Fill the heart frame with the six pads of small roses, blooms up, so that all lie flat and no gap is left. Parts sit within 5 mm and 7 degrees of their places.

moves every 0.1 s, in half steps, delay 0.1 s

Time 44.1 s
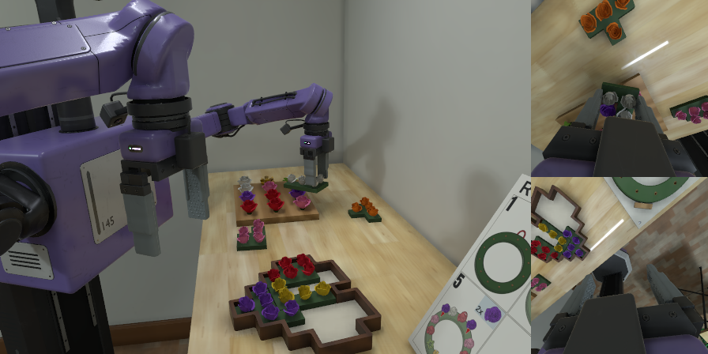C517 R468554362500600500460500408094e400514316 L530591509500600500445500417059e465552559

L488500335500456500500e597516429
L488500337500454500500e595510420
L490500337498454500500e592500407
L490500335498454500500e586496399
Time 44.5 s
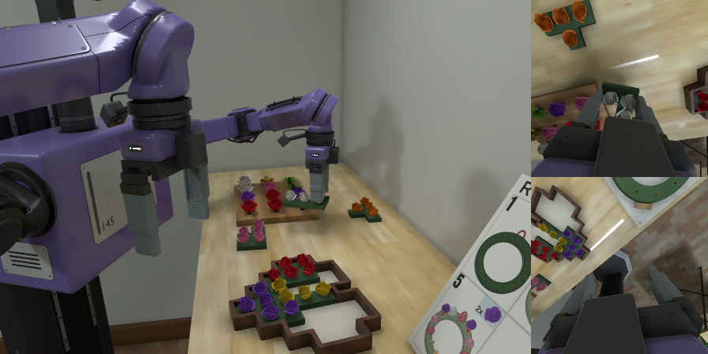C517 R469554362500600500460500408094e400514316 L528591480499600501470501405059e482555547

L490500335498456500500e583488386
L490500335498456500500e571486377
Re500498500 L491500341498456500500e558480376
L491500350498458500500e543478379
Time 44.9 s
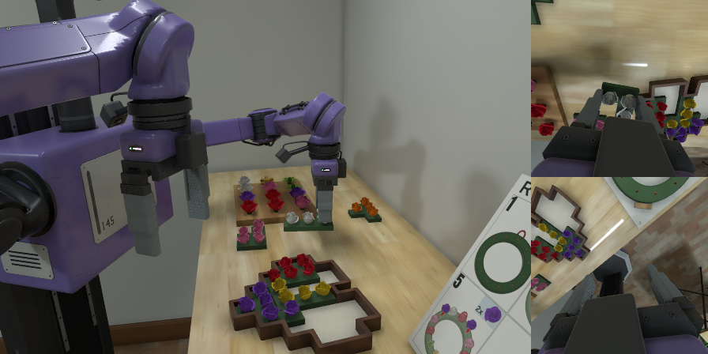C517 R469554362500600500460500408094e400514316 L526591451499600501498501400059e497553527

L493500375499466498500e529482396
L493500402499474498500e519490414
L497506436498482500500
L498516465498490500500
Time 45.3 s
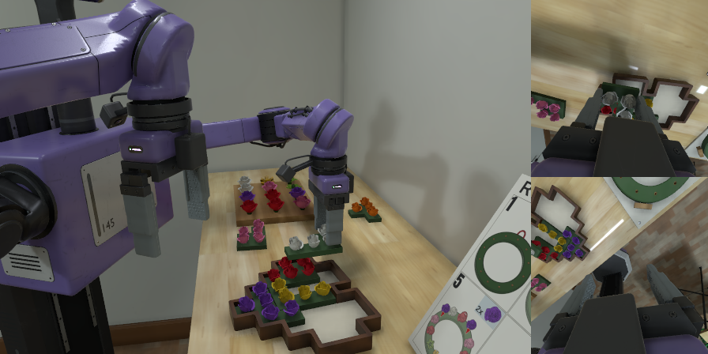C517 R469554361500600500460500408094e400515316 L525591427500600501521501402059e504549507

L501524486
L501526496498498500500
L500520500
L500512500
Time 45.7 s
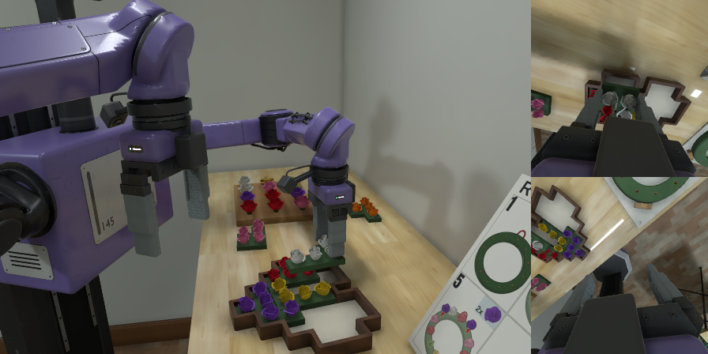C517 R469554362500600500460500408094e400514316 L525594422500600500525500403059e504550503

L500506500
hold
hold
hold
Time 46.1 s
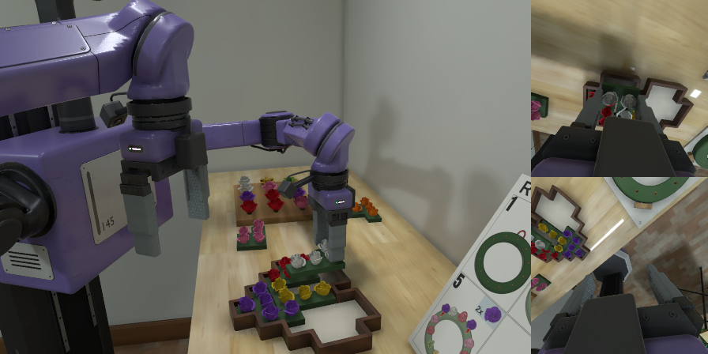C517 R468554362500600500460500408094e400514316 L525596422500600500526500403059e504551503

L500508500
L500516500
L500522500
Re502500500 L500522500e500520500
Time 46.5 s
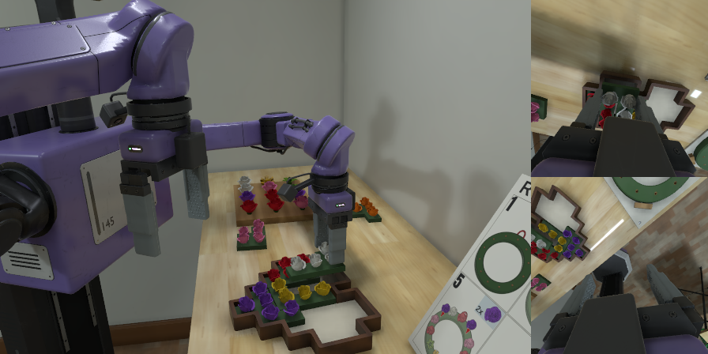C517 R468554362500600500460500408094e400514316 L525598422500600500525500403059e504552503

L500520500
L500520500
L498520500
L500518502
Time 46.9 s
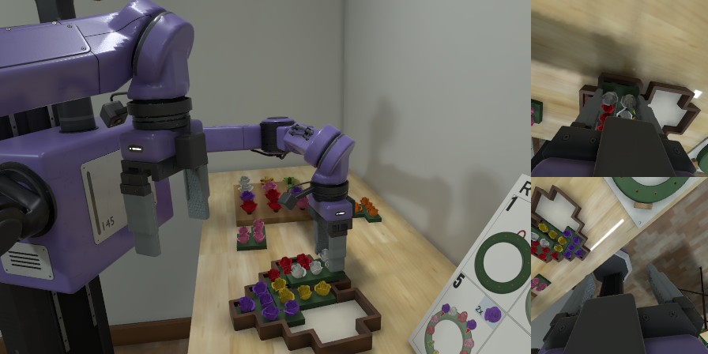C517 R468554362500600500460500408094e400514316 L525602422500600500526500403059e504555503

L500518502500502500500
L500518500
L500518500
L500514500
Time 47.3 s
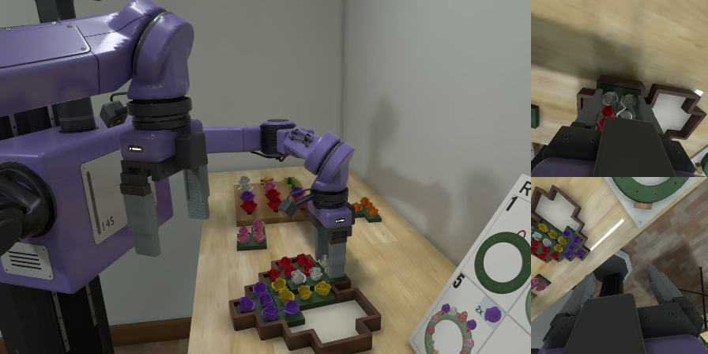C517 R468554362500600500460500408094e400514316 L525605422500600500525500403059e504557503

L500510500
L500506500
hold
hold
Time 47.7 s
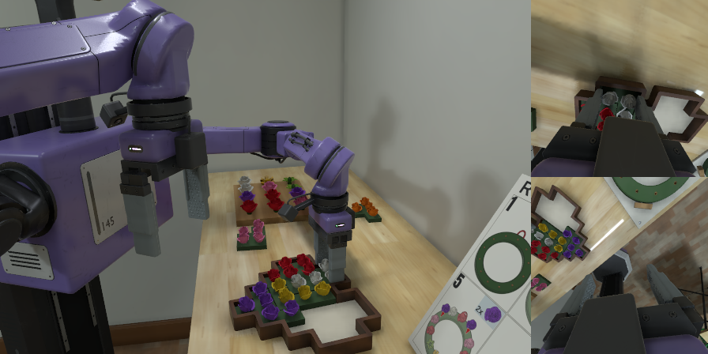C517 R468554362500600500460500408094e400514316 L525607422500600500525500403059e504557503

L500502500500500500514
hold
hold
hold
L500490500
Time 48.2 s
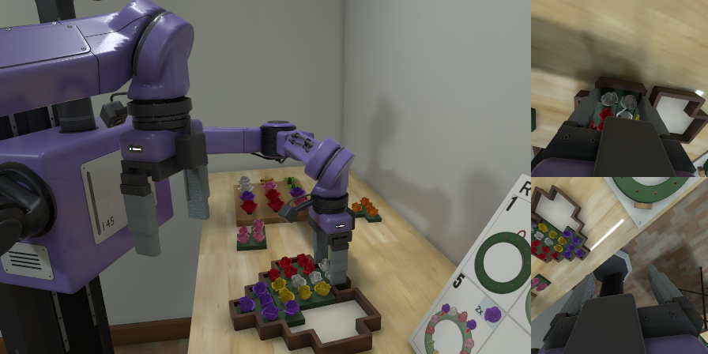C517 R468554362500600500460500408094e400514316 L525607422500600500525500403073e504558503

L500476500e500494498
L504456509500504500500e501482506
L509442523500514500500e498474516
L521440548500528498500e496476536
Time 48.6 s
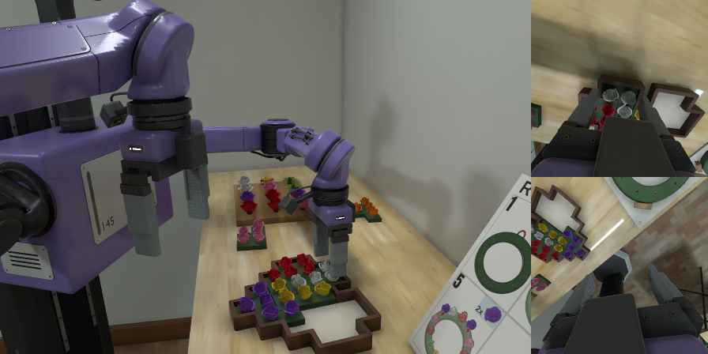C517 R468555361500600500460500408094e400514316 L525602423500600500523500403073e504556504

L533452578500546500500e488492557
L545472605500562500500e482514574
L553490624500574500500e476522583
L557498633500580500503e470528583
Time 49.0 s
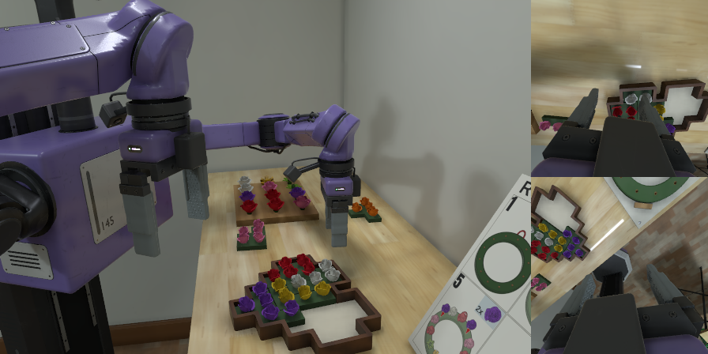C517 R468554362500600500460500408094e400514315 L531594437500600499493499400073e503554513

L558500637502584500500e464528582
L557500639502584500500e465526570
L559502640502584500500e465524561
L559502640502584500500
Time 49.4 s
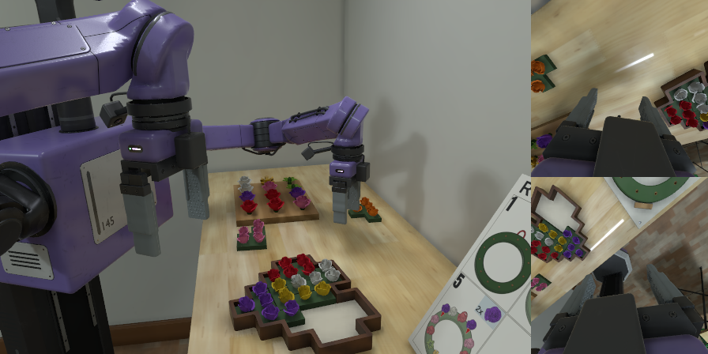C517 R468554362500600500460500408094e400514315 L542594462500600499444499417076e497559528

R500500500 L559502640502584499500
L558506637502582499500e468496546
L557512633500580498500e472494539
L550520619500570500500e479496528
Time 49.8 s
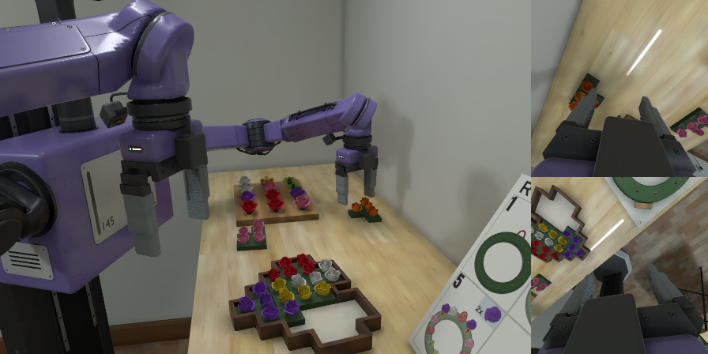C517 R468554362500600500460500408094e400514315 L552594487500600500410500456076e490562537

L540526598500558500500e483500521
L529526569502542499500e488498514
L519518542502526499500e495504505
L508510518e498506501
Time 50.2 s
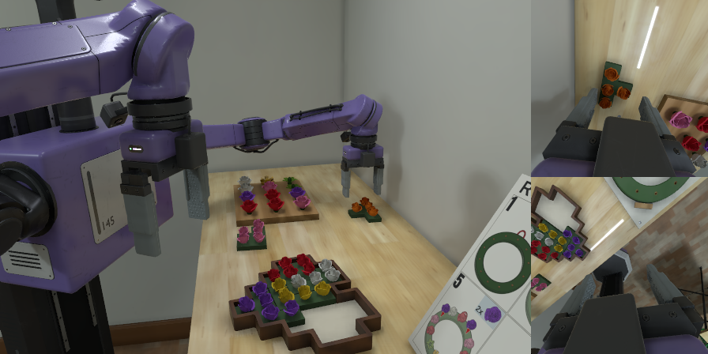C517 R468554362500600500460500408094e400514315 L559599504500600500401500489076e487561542

L503504505e500502500
hold
hold
L500500500500500500500
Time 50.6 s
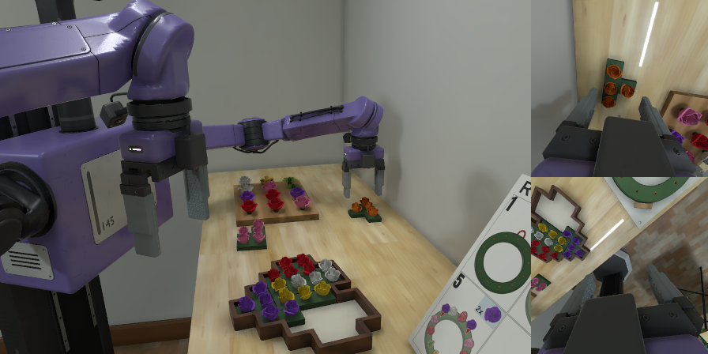C517 R468554362500600500460500408094e400514316 L560599505500600500400500492076e487561542

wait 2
L500514498
L501526496500502500496
L501536496
L501534496500500500497
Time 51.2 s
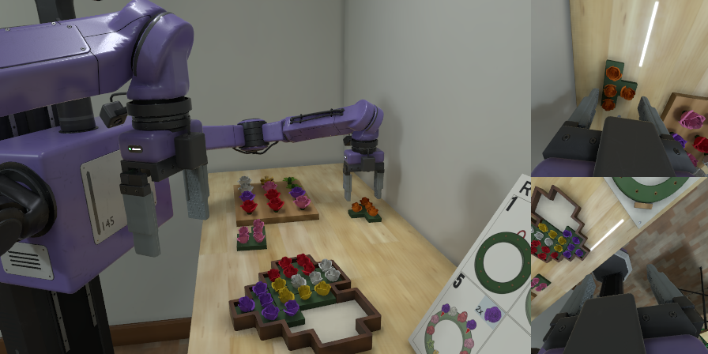C517 R468554362500600500460500408094e400514316 L560602505500600500400500493072e487562542

L499530498
L498522500500500500497
L500514500
L500508500
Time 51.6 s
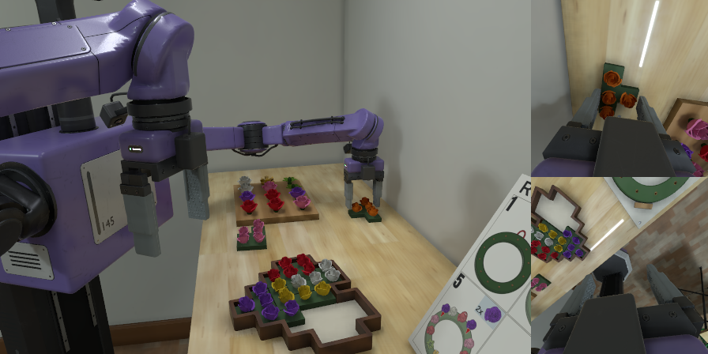C517 R468554362500600500460500408094e400514316 L560607504500600500400500493066e486563542

hold
L500502500
hold
L500500500500500500495
hold
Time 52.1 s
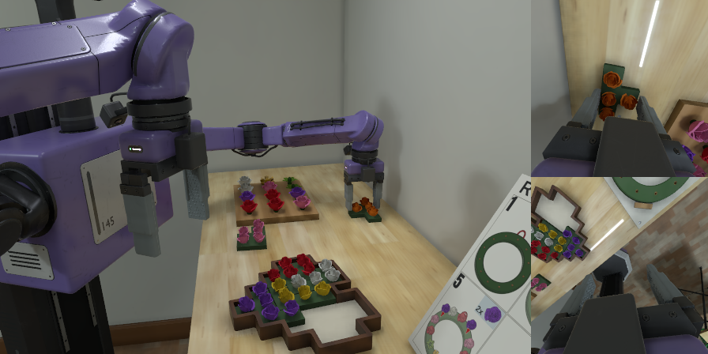C517 R468554362500600500460500408094e400514316 L560608504500600500400500493066e486564542

L500500500500500500495
hold
hold
hold
L500480500500500498495
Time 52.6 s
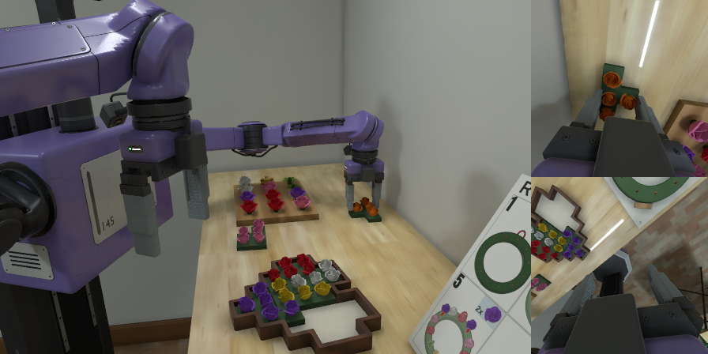C517 R468554362500600500460500408094e400514316 L560608504500600500400500493060e486564542

L500456500
L500428500e505482497
L499414498e508478494
L495424488
